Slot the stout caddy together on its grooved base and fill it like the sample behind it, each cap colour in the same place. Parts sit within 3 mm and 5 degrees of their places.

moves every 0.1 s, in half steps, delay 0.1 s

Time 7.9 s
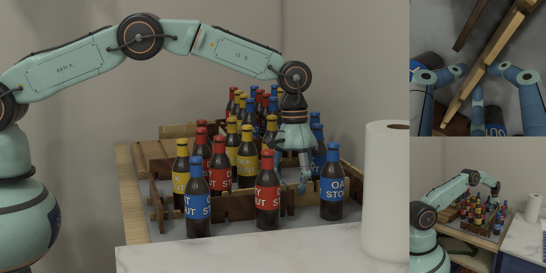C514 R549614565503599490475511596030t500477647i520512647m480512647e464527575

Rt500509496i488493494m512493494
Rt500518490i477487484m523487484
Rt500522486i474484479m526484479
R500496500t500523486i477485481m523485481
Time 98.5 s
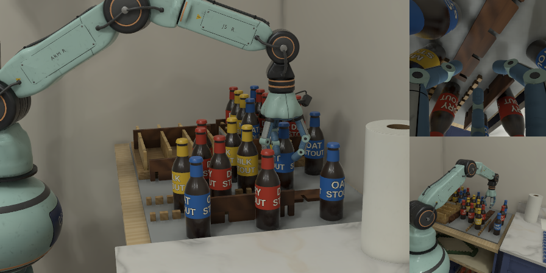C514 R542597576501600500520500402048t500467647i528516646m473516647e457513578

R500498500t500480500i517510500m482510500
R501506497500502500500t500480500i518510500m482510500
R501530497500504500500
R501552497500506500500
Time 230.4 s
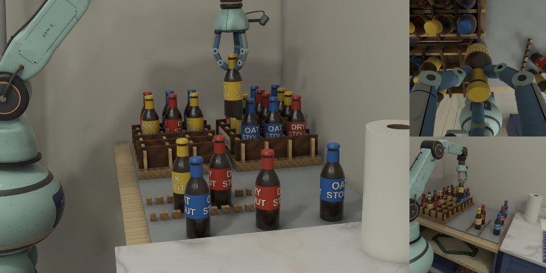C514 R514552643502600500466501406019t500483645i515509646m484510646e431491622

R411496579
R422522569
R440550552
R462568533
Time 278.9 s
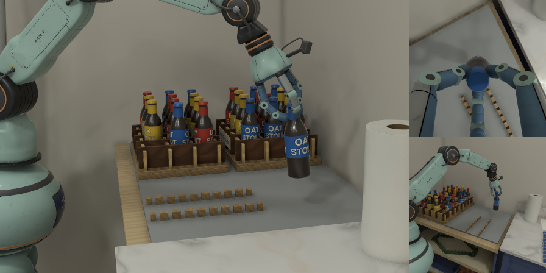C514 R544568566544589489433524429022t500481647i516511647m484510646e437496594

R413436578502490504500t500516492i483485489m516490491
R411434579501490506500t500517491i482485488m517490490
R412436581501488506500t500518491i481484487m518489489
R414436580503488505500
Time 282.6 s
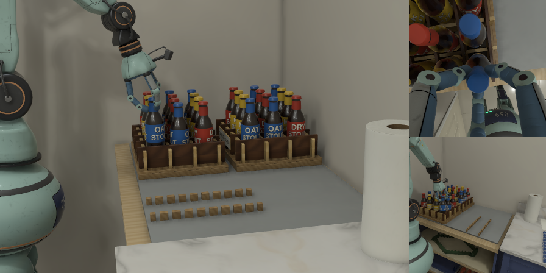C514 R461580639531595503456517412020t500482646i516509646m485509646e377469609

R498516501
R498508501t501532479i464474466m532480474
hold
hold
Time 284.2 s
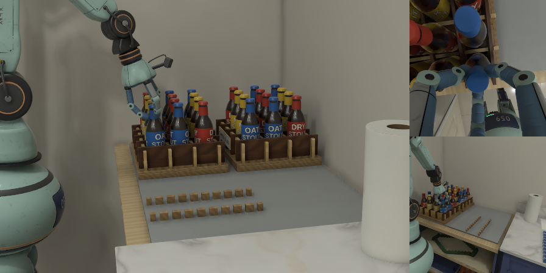C514 R461584639532595503456518412021t500481646i517509646m485509646e379470610

Rt500496500i503503500m496503500
Rt500487500i511507500m487508500
Rt500486500i512508500
Rt500491500i508505500m491505500
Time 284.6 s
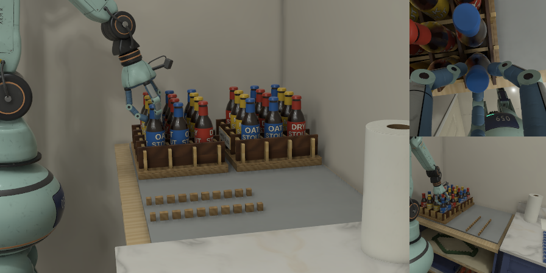C514 R461585639532595503456517412038t500472646i524513646m478514646e380470611

Rt500498500
hold
Ri499500500
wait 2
R500484500
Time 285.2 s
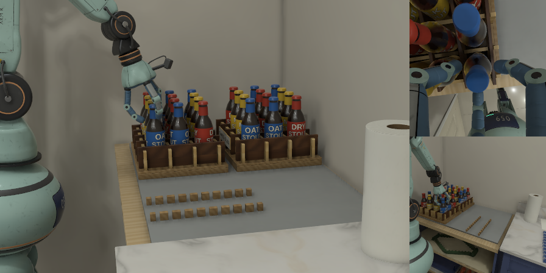C514 R461585639532595503456517412050t500467646i529517646m471517646e380470611

R500468500
R500448500
R504432498500500504500
R512412497499500516500
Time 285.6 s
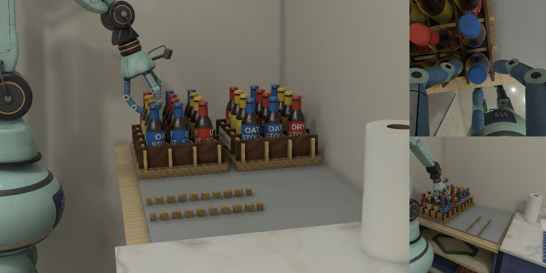C514 R461576638531595503456517412050t500467646i529517646m471517646e375469609

R523396494497500528500
R532394492496500535500
R533406491497500537500
R532430492499500527500
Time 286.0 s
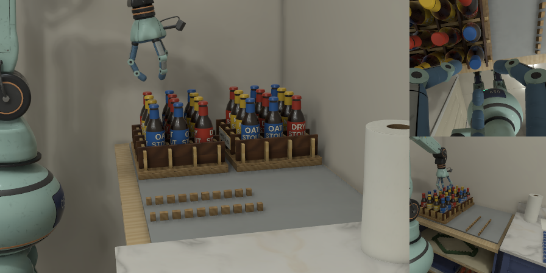C514 R465554637512599501454507411050t500467646i529517646m471517646e377469610

R525452493499500516500
R514462496
R504468500499500503500
R500480500
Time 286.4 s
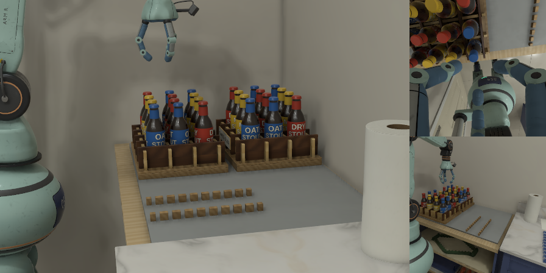C514 R469544636501600501454501411050t500467646i529517646m471517646e386470612

hold
hold
hold
hold
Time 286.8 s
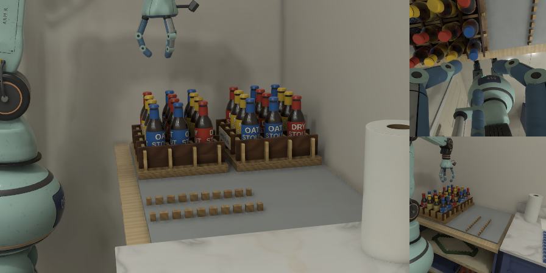C514 R469542636501600501454501411050t500467646i529517646m471517646e386470612

hold
hold
hold
hold
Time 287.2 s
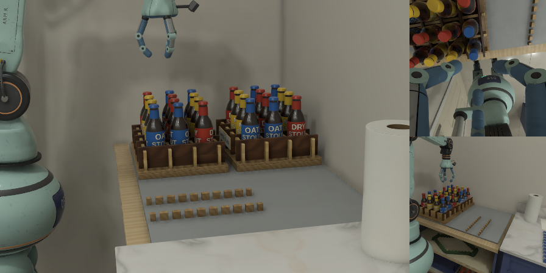C514 R469542636501600501454501411050t500467646i529517646m471517646e386470612

hold
hold
hold
hold
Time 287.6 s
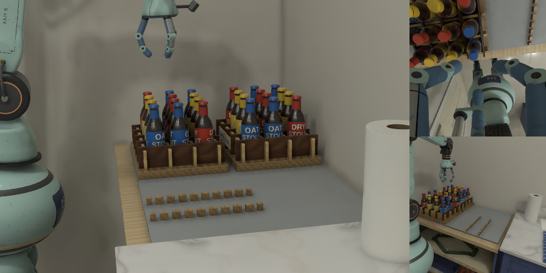C514 R469542636501600501454501411050t500467646i529517646m471517646e386470612

done
